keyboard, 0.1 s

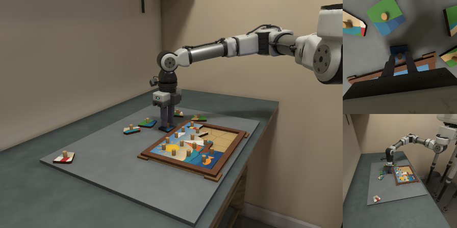R -20 346 849, -2 100 2, 60 0 80, 28. Base. Camera 390, -1 35 94, 100 1 0

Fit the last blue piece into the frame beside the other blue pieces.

> f1 x28
